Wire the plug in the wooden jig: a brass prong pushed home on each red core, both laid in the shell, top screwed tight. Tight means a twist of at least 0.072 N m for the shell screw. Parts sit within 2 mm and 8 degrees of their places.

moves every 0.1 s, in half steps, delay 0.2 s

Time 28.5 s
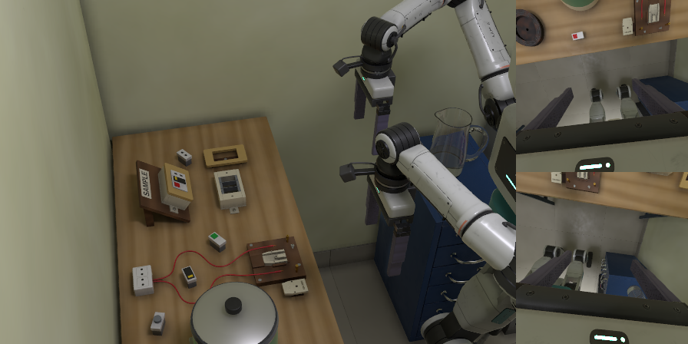C541 R556742562500600500481500598128e610673614 L553747478500600500481500598128e595692416

hold
B501500506
B502500521
R499500497 B504500539
L500500496 B505500549
B505500548
B503500538
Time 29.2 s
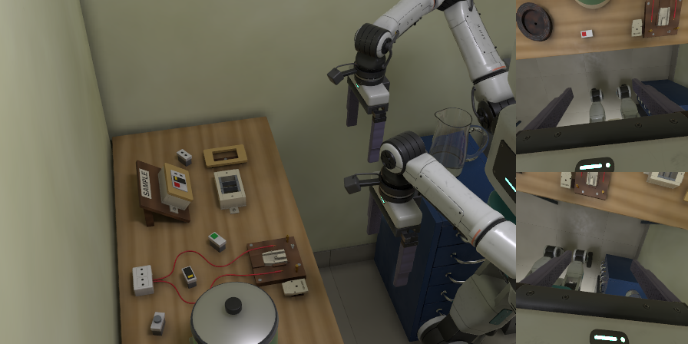C541 R549742550500600500471500596128e598673608 L555747466500600500471500596128e603692410

B502500520
L501500503
L499500504
R501500503
hold
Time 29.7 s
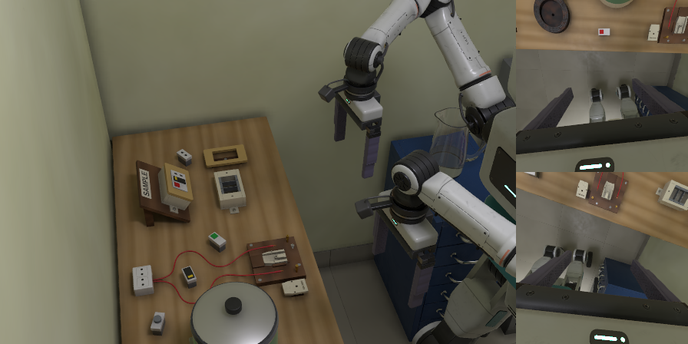C541 R545742542500600500465500593128e590673603 L557747459500600500465500594128e609692406

R500500500
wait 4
R501500498498502499500
R500502494492508499500
R498502489485518499500e512506515
R497502486479526499500e516508519
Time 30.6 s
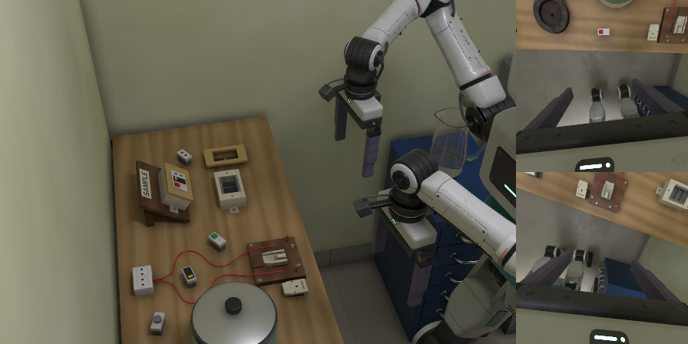C541 R546742542500600497467503594128e590674604 L557747459500600500465500594128e609692406

R495500479472532496500e520514527
R493498472464540493500e520520533
R487492465457546490500e522526538
R483484460451552488500e526532539
R475476457445558482500e525538541
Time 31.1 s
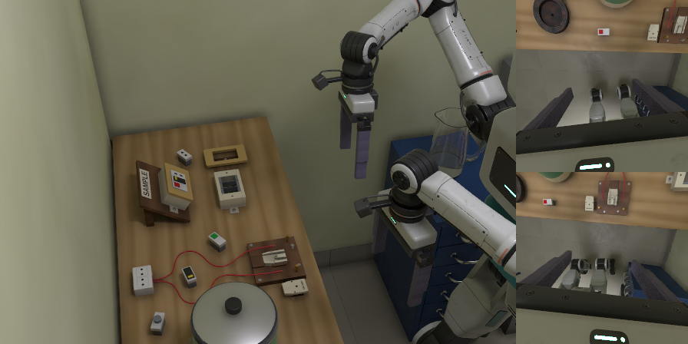C541 R544742535499595467501533595128e596678612 L557747459500600500465500594128e609692406

R467466456439564475500e523544542
R460456458435566469500e523552542
R452448463431566462500e520556539
R443442470426566453500e512564536
R435440480421564448500
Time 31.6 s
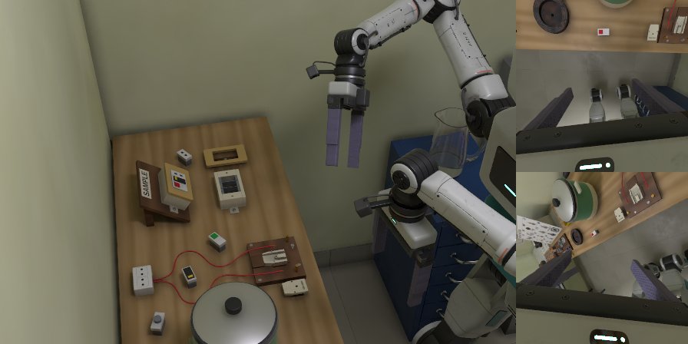C541 R535733524487567427556566550128e602691623 L557747459500600500465500594128e609692406

R429446491420560441500
R423456500420556432500e492572521
R421470505422552429500e486572514
R424488508423546425500e482570508
R427510507427540422500e472566500
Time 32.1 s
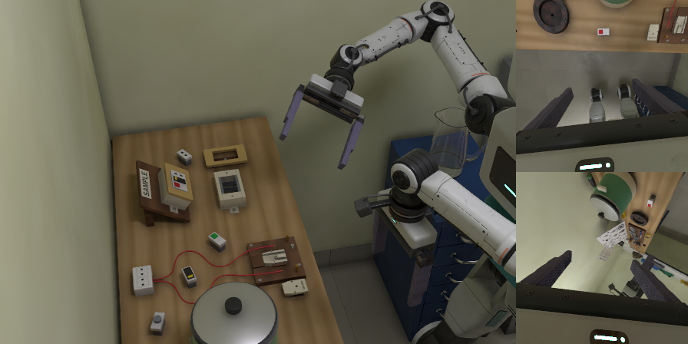C541 R516719521460516410590524464128e601711630 L557747459500600500465500594128e609692406

R434530499431536421500e465558496
R444550490437532421500
R455566483445526422500
R468576477452524427500e458536480
R481582472460522430500e457528478
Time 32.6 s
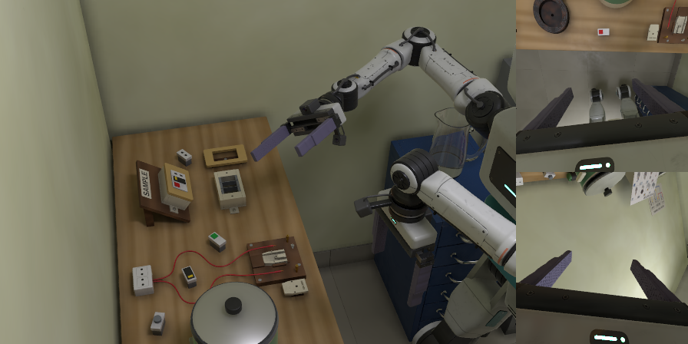C541 R498726521434501425555432451128e591726627 L557747459500600500465500594128e609692406

R493580468468520437500e458520476
R504582467476518442500e460512475
R511578470481518448500e464506476
R516570474487516455500
R518560481492512463500
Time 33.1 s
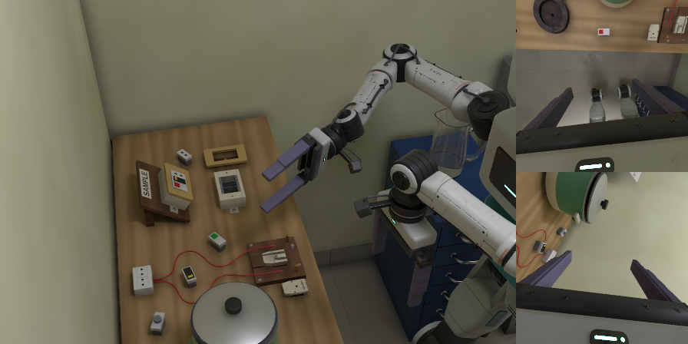C541 R496750512427524436489403477128e580731621 L557747459500600500465500594128e609692406

R516550487494510470500e480500484
R512538490498508478500e483496487
R509524493499506485500e488498491
R506514496e493496495
R503504499e498496499
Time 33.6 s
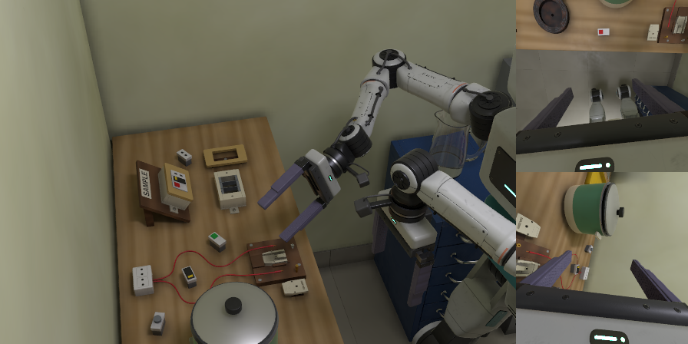C541 R499762508429539441463408484128e575732617 L557747459500600500465500594128e609692406

Re500500500
hold
hold
R497500501498500499500
R490504505498504495500
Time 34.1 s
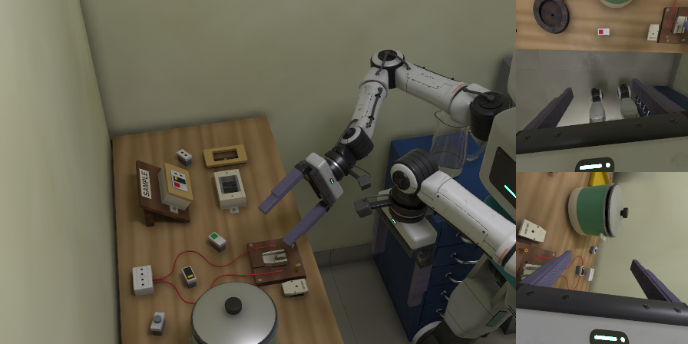C541 R500763507429540442461409485128e575732617 L557747459500600500465500594128e609692406

R472514517497516486500
R452526531492530476500
R439542544486542463500
R435554555483554453500
R439560563481564448500
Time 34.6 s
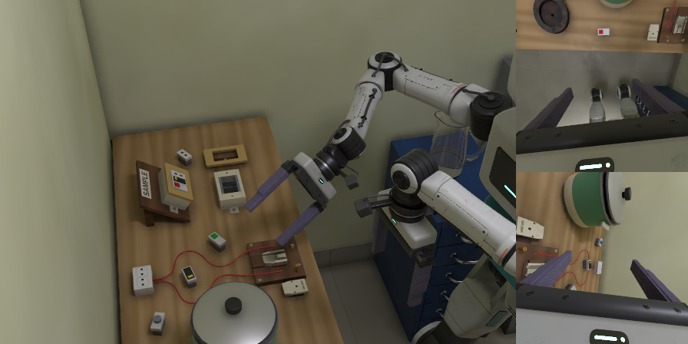C541 R490769514427550454443418501128e571733613 L557747459500600500465500594128e609692406

R452566566480574444500e458498452
R473568562480578439500e457494448
R496560552480580437500e459496444
R518548537482578438500e460496441
R537534520485574441500e463494439
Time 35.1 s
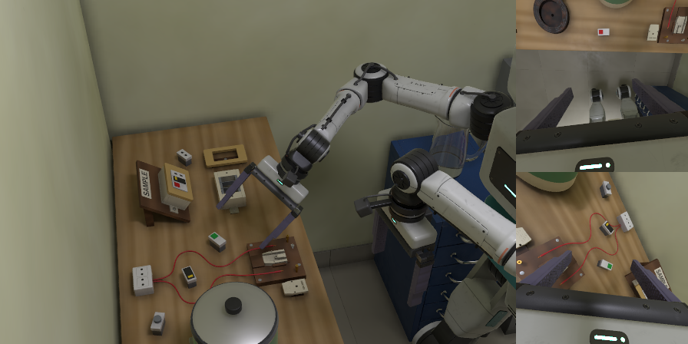C541 R480787531445582488431463562128e560733601 L557747459500600500465500594128e609692406

R550520508490566445500e471492447
R554508499495556451500e476490451
R552498492496546458500
R545494489497536467500
R531492492500524477500
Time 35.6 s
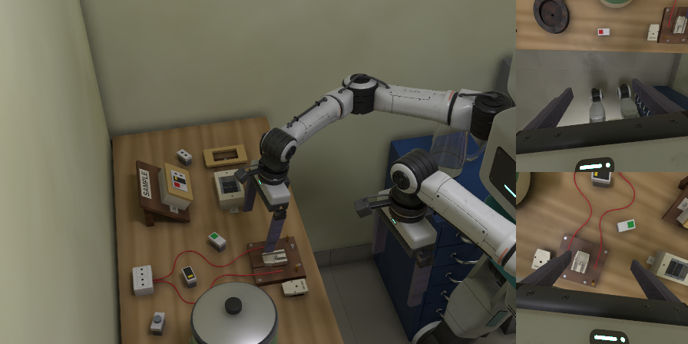C541 R493791532488599500470497595128e553731587 L557747459500600500465500594128e609692406

R517494495500512487500
R507498498500504496500
hold
hold
hold
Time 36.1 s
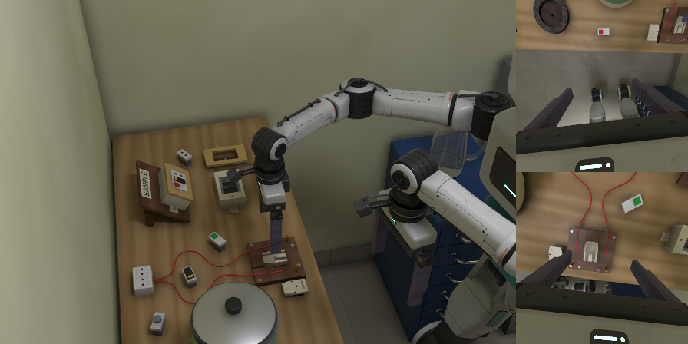C541 R498790531500600500481500598128e551731583 L557747459500600500465500594128e609692406

R497506501500500500460
R497512503500500500460
R498520506500500500460
R497524508
R495526507500500500460
R495526507500500500460
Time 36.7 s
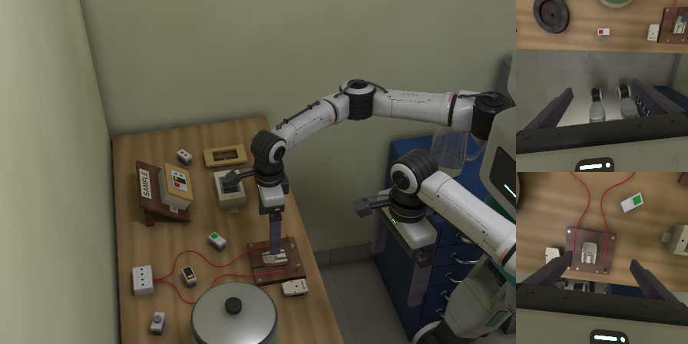C541 R497795532500600500481500598092e552732583 L557747459500600500465500594128e609692406

R495524507500502500460
R497526508500502500460
R498526506502500501468
R497526503
R499522502
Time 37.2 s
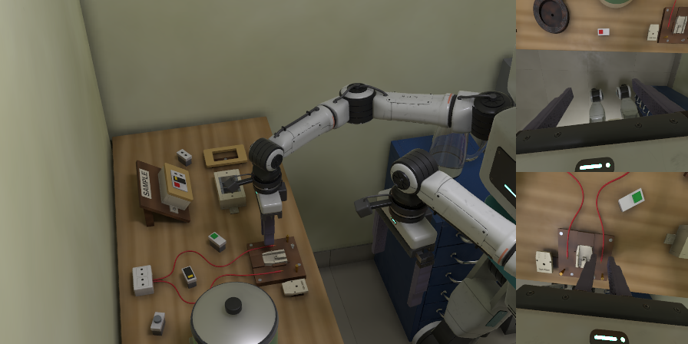C541 R496801534500600500482500598012e552735584 L557747459500600500465500594128e609692406

R500518500
R500508500
R500502500
Re499492502
hold
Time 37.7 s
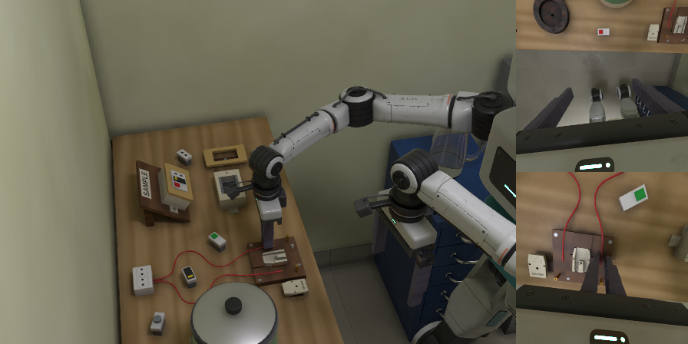C541 R496805534500600501482499598012e552737583 L557747459500600500465500594128e609692406

hold
R500504500500498500500
R500508500500496500500
R500510500500496500500
R500512500500496500500
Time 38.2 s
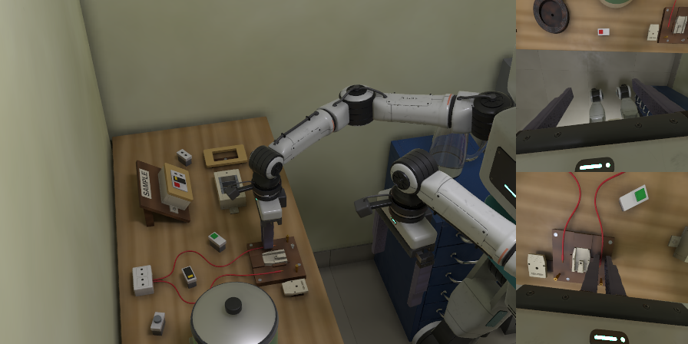C541 R496806534500600501480499598012e552736584 L557747459500600500465500594128e609692406

R500510500
R501506498
hold
R500502500
R500500500500500500488
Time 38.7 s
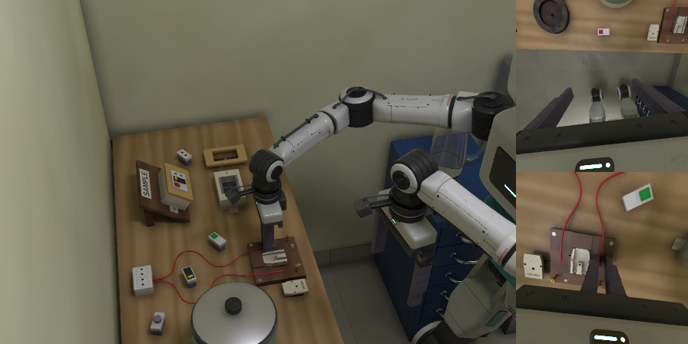C541 R496808534500600501479499598012e552737583 L557747459500600500465500594128e609692406

hold
hold
hold
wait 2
R499494502498502506500
R499486502497502514500
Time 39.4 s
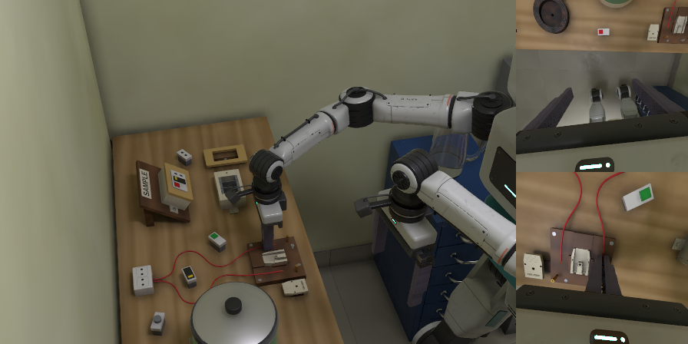C541 R496808534499600500479499598003e552737583 L557747459500600500465500594128e609692406

R503480503495502524500
R508478503493502530500
R509478503493502531500
R511480504492500533500
R511480504492500533500
